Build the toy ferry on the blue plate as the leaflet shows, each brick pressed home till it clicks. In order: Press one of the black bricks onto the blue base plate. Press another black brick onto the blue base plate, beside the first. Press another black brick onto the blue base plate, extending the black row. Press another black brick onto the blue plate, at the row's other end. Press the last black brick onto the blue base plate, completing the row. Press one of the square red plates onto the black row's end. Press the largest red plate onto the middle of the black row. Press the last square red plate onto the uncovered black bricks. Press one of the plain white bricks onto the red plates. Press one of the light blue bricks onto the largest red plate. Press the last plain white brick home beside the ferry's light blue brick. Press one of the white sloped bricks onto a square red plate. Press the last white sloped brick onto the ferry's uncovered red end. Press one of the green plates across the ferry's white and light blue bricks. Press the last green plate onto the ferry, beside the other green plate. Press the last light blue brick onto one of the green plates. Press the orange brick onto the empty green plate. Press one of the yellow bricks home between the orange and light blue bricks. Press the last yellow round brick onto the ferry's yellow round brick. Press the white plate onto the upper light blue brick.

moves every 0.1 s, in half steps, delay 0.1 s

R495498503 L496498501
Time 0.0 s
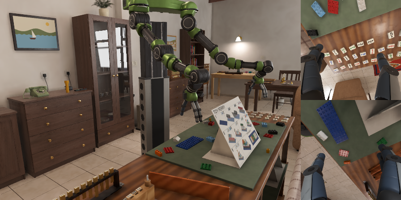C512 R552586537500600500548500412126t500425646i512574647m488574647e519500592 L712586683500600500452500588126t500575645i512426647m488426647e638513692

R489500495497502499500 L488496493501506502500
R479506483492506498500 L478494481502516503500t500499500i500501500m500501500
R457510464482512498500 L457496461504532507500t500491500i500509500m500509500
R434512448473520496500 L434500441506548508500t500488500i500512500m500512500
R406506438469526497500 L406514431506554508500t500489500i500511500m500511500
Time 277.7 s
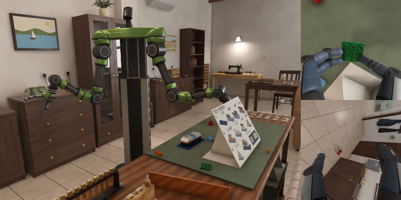C512 R297586614433552447458415469126t500425646i512574647m488574647e384586684 L626621609498600504599502483031t500524628i512476631m488476630e540581660

L382484413503518505500t500497500i500502499
L390488422501518504500t500499502i500503501m500502501
L414492440501514502500t500497502i500504501m500504501
L452496467499510503500t500497502i500504501m500504501
Lt500496500i500505500m500505500
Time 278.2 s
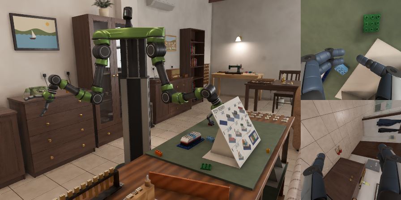C512 R297586614433552447458415469126t500425646i512574647m488574647e384586684 L603619592497600506596504471023t500520629i512480631m488479631e533582657

Lt500495500i500505500m500505500
L501498502t500495500i500505500m500505500
L499498503500500500500t500495500i500505500m500505500
Lt500495500i500505500m500505500
Lt500495500i500505500m500505500
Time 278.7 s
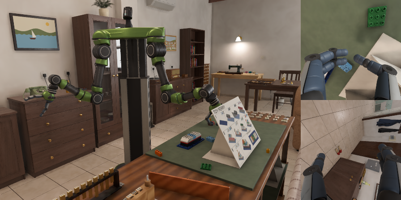C512 R297586614433552447458415469126t500425646i512574647m488574647e384586684 L602618591496600506595505470009t500513630i512487631m488486631e533582657

Lt500495500i500505500m500505500
L501500502t500495500i500505500m500505500
Lt500495500i500505500m500505500
Lt500499499i500501499m500501499
Lt500497498i500503498m500503498
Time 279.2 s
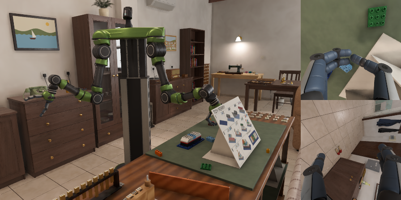C512 R297586614433552447458415469126t500425646i512574647m488574647e384586684 L602619591497600506595505470000t500506630i512494631m488493631e533582657

L503500505t500497498i500503498m500503498
L513502513499496498500i500503499m500503499
L529508522499492498500t500499500i500501500m500501500
L547514534496488498500t500510503i500490503m500490503
L562520545496484498500t500524504i500479504m500482504
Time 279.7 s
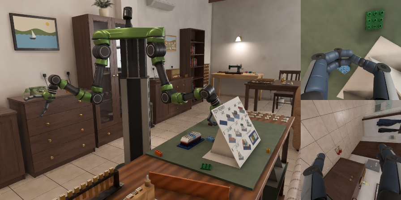C512 R297586614433552447458415469126t500425646i512574647m488574647e384586684 L606620594497600505596504473000t500506629i512494630m488494630e534582658

L575524558495480496500t500528504i500473504m500476504
L578526563494478494500t500523502i500478502m500478502
L573526559494480494500m500485501
L557526549494484494500
L536524532
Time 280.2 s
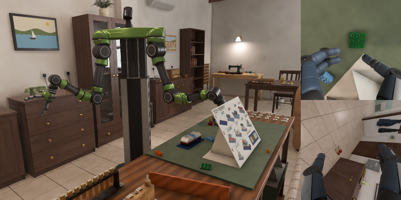C512 R297586614433552447458415469126t500425646i512574647m488574647e384586684 L622625605499600501599501487051t500535633i512467634m488467634e538581661

L517520518
L506512508i500499500
hold
hold
hold
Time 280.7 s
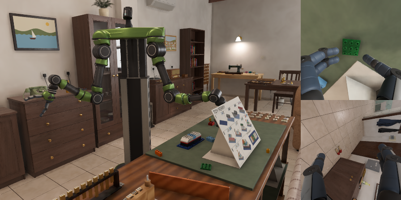C512 R297586614433552447458415469126t500425646i512574647m488574647e384586684 L624628607500600500599500489053t500536633i512466634m488466634e538582662

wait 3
L500508500500498500500
L500518500
L500530500
L498534501
L499532503
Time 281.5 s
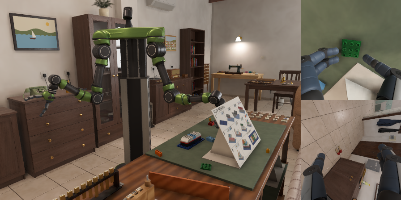C512 R297586614433552447458415469126t500425646i512574647m488574647e384586684 L624633607500600500599500490053t500536633i512466634m488466634e538582662

L499524503
L499514503498500501500
hold
hold
L499500503500500500500t500496497i500504497m500504497
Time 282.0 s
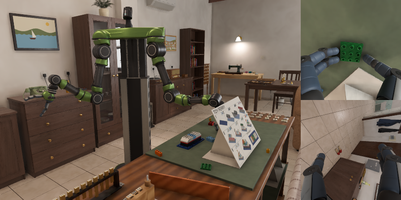C512 R297586614433552447458415469126t500425646i512574647m488574647e384586684 L624636607500600500599500490053t500536633i512466634m488466634e538582662

Lt500495497i500505497
Lt500495497m500504497
L500498500t500496499i500504499m500503499
Lt500494499i500506499m500505499
Lt500495500m500505500
Lt500495500i500502500m500505500
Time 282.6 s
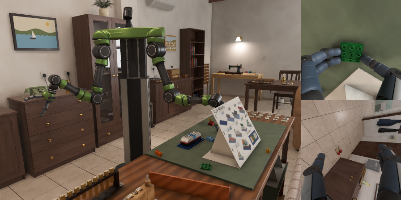C512 R297586614433552447458415469126t500425646i512574647m488574647e384586684 L624636607500600500599500490039t500528629i512472631m488472631e538582662

Lt500499499i500501499m500501499
Lt500498499i500503499m500502499
hold
Lt500497499i500504499m500504499
hold
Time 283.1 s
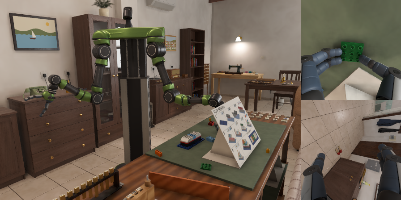C512 R296586614433552447458415469126t500425646i512574647m488574647e384586684 L624636607500600500599500490036t500526629i512473631m488473631e538582662

hold
L501482502m500503499
L497462499
L481440482501504502500
L456432462501508502500
L426434439504514502500
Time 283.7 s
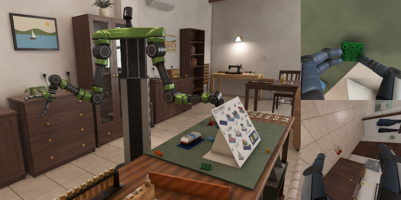C512 R297586614433552447458415469126t500425646i512574647m488574647e384586684 L621628604499600500599501488035t500526629i512473631m488473631e538582661

L405446426504516502500
L397460425503518505500
L401472431502518503500
L410480438502520503500
L414486440502520503500
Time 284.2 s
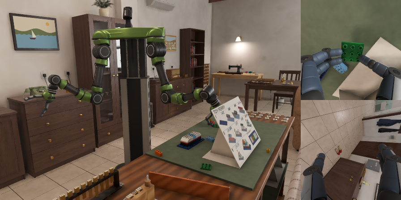C512 R297586614433552447458415469126t500425646i512574647m488574647e384586684 L601620589498600503597502475035t500526629i512473631m488473631e532582658

L409488436499524503500
L400490430499526503500
L388490423498532501500
L381492419499534498500
L376494419496536498500
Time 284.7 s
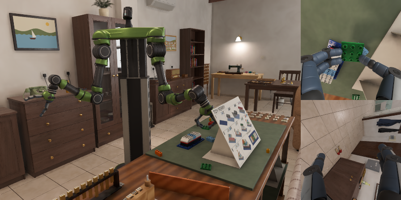C512 R297586614433552447458415469126t500425646i512574647m488574647e384586684 L579618574499600504590503456035t500526629i512473631m488473631e526582654

L377496421496536498500
L388500430494532499500
L403504442494528499500
L433512461496520501500
L460516476497512502500
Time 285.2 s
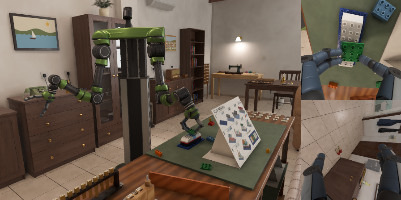C512 R296586614433552447458415469126t500425646i512574647m488574647e384586684 L556618559501600501577500437035t500526629i512473631m488473631e520582651

L484514491
hold
L498502501498500501500
hold
hold
L501498502
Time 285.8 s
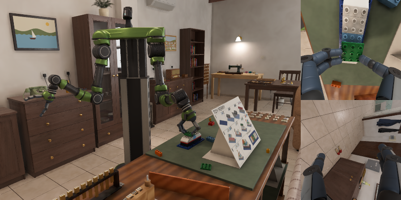C512 R296586614433552447458415469126t500425646i512574647m488574647e384586684 L554620558500600500576500435035t500526629i512473631m488473631e519582651

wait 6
L501500502
hold
hold
L501498504498502497500
L497498507498502494500
L497504507
L498508504499502498500
L501512502
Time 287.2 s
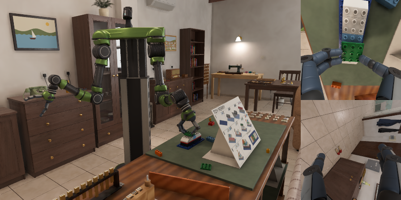C512 R296586614433552447458415469126t500425646i512574647m488574647e384586684 L554620558502600499576498435035t500526629i512473631m488473631e518583652

L503510501
L504506502
L502502506
L499502506
L495502503
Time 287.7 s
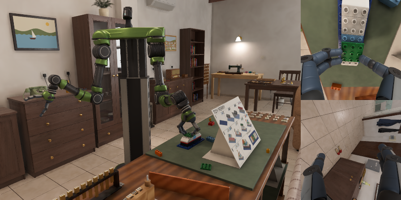C512 R296586614433552447458415469126t500425646i512574647m488574647e384586684 L554622558502600499575498434035t500526629i512474631m488474631e518583653

L496502501
L498502497
L502502499
L503504501
L504508502
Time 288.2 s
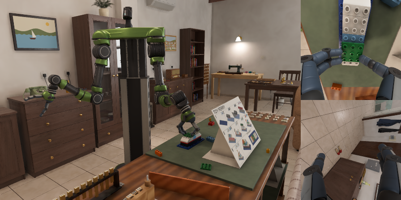C512 R296586614433552447458415469126t500425646i512574647m488574647e384586684 L554622558502600499575498434036t500526629i512474630m488473631e518583653

L502514503
L502520503
L501526504
L501532504
L502538506501500502500
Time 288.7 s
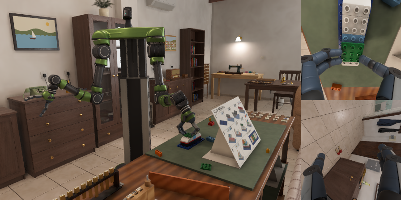C512 R296586614433552447458415469126t500425646i512574647m488574647e384586684 L553623558503600498575497434036t500526628i512474629m488473630e518583653

L502540506
L502546506
hold
hold
hold
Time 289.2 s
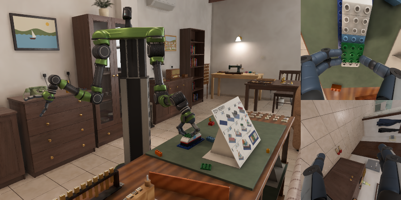C512 R296586615433552447458415469126t500425646i512574647m488574647e384586684 L554624558503600497575495434036t500527627i512473628m488473628e518583654

L502520503
L502500503t500497501i500503501
L503496501t500499500i500501500m500501500
Lt500501499i500499499m500499499
Lt500503499i500498499m500498499
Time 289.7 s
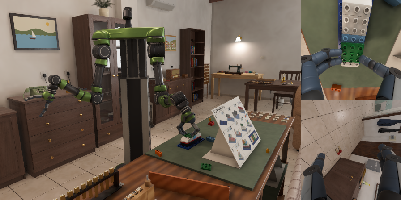C512 R296586613433552447458415469126t500425646i512574647m488574647e384586684 L554624558502600499575498434036t500526627i512473629m488473629e518583653

Lt500505501i500497501m500497501
Lt500505504i500496504m500496504
Lt500505505i500495504m500495504
Lt500504504i500496503m500496503
Lt500503503i500497502m500497502
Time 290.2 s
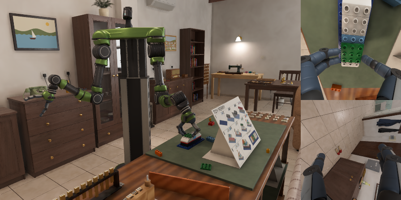C512 R296586614433552447458415469126t500425646i512574647m488574647e384586684 L554623558502600499575498434049t500533631i512467632m488467632e518583653

hold
Lt500501501
hold
L501496502
L501480502
L496462498
L474460476501494502500
L449472450503490505500
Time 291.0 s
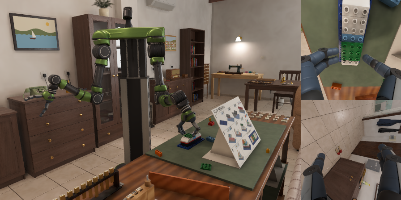C512 R296586614433552447458415469126t500425646i512574647m488574647e384586684 L553620558502600499575498434052t500535633i512466634m488466634e518582651

L420494421504484507500
L402510404502480506500
L389520399501476504500
L385522404498476504500
L392518414497478502500
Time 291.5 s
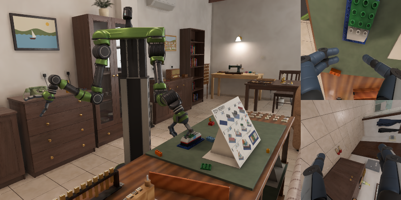C512 R296586614433552447458415469126t500425646i512574647m488574647e384586684 L535620540498600501583502445052t500535633i512466634m488466634e514574633

L403514428494480502500
L426510446494484502500
L448506465
L472504483497494502500
hold
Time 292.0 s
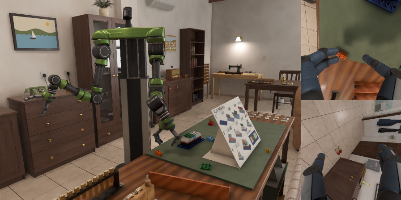C512 R296586614433552447458415469126t500425646i512574647m488574647e384586685 L517623527497600498589501455052t500535633i512466634m488466634e507566622

hold
hold
B500501500
B504506500
B510517500
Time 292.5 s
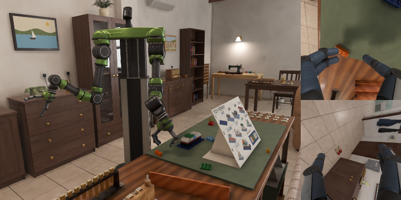C512 R297586614433552447458415469126t500425646i512574647m488574647e385586684 L517623526497600497590502456052t500535633i512466634m488466634e508566622

B517529500
B523540500
B528549500
B531554500
B532556500
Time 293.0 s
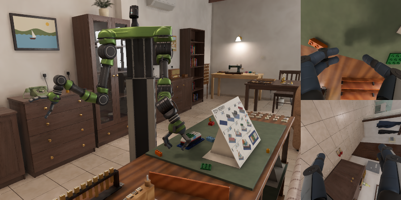C512 R317586598433552447458415469126t500425646i512574647m488574647e404586669 L537624511496600497590502456052t500535633i512466634m488466634e527565607

B532554500
B529550500
B525543500
L498496504 B519533500
B513522500
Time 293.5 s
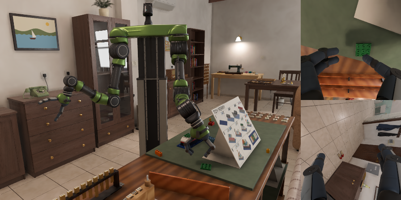C512 R339586581433552447458415469126t500425646i512574647m488574647e426586653 L559624493496600497590502456052t500535633i512466634m488466634e549566590

hold
hold
hold
hold
hold
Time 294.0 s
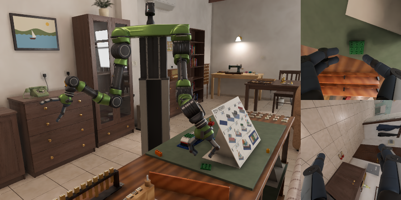C512 R340586581433552447458415469126t500425646i512574647m488574647e428586651 L560623493497600497590501456052t500535633i512466634m488466634e551566589

hold
L504500499500500500500
hold
hold
hold
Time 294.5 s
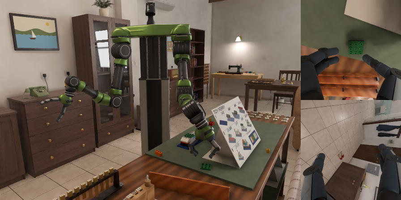C512 R340586580433552447458415469126t500425646i512574647m488574647e428586651 L561623492497600497590502456052t500535633i512466634m488466634e551565588

hold
hold
hold
L514508500503492498500
L524518500504484495500
